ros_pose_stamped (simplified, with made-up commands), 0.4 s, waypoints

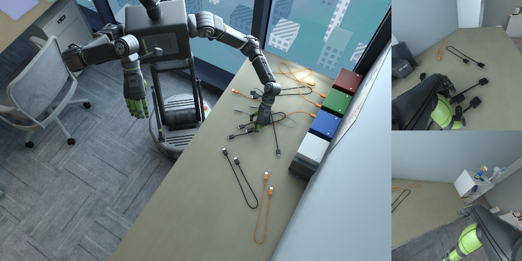R 502 -49 525, 0 0 -100, 100 0 0, 96, tips 15 -12 123, 21 106 124, 4 106 125, -13 107 122, -28 104 102. L 411 407 32, -2 -50 -87, -100 0 2, 20, tips 16 -22 107, 17 -71 108, 6 -44 74, -10 -40 66, -21 -39 59. Base. Camera 1150 161 1526, -45 -3 -89, 10 99 -8
right_pose: {position: {x: 0.5018, y: -0.0493, z: 0.5249}, orientation: {x: -0.707, y: -0.707, z: 0.001, w: 0.000}}
right_gripper: {position: 0.0960}
right_thumb: {thumb_x: 0.0149, thumb_y: -0.0120, thumb_z: 0.1231}
right_index: {index_x: 0.0211, index_y: 0.1057, index_z: 0.1242}
right_middle: {middle_x: 0.0040, middle_y: 0.1063, middle_z: 0.1253}
right_ring: {ring_x: -0.0125, ring_y: 0.1067, ring_z: 0.1216}
right_little: {little_x: -0.0282, little_y: 0.1044, little_z: 0.1022}
left_pose: {position: {x: 0.4110, y: 0.4072, z: 0.0318}, orientation: {x: 0.684, y: -0.683, z: 0.176, w: 0.187}}
left_gripper: {position: 0.0201}
left_thumb: {thumb_x: 0.0164, thumb_y: -0.0225, thumb_z: 0.1067}
left_index: {index_x: 0.0167, index_y: -0.0712, index_z: 0.1075}
left_middle: {middle_x: 0.0058, middle_y: -0.0439, middle_z: 0.0742}
left_ring: {ring_x: -0.0097, ring_y: -0.0400, ring_z: 0.0656}
left_little: {little_x: -0.0212, little_y: -0.0392, little_z: 0.0593}
base: {forward: 0.0000, left: 0.0000, turn_left: 0.000}

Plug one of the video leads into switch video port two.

right_pose: {position: {x: 0.5010, y: -0.0492, z: 0.5252}, orientation: {x: -0.707, y: -0.707, z: 0.001, w: 0.000}}
left_pose: {position: {x: 0.2664, y: 0.4623, z: 0.0519}, orientation: {x: 0.675, y: -0.691, z: 0.178, w: 0.187}}
left_gripper: {position: 0.0204}
left_thumb: {thumb_x: 0.0164, thumb_y: -0.0223, thumb_z: 0.1066}
left_index: {index_x: 0.0165, index_y: -0.0715, index_z: 0.1077}
left_middle: {middle_x: 0.0058, middle_y: -0.0439, middle_z: 0.0743}
left_ring: {ring_x: -0.0098, ring_y: -0.0404, ring_z: 0.0656}
left_little: {little_x: -0.0210, little_y: -0.0392, little_z: 0.0594}
base: {forward: 0.0001, left: 0.0001, turn_left: 0.000}
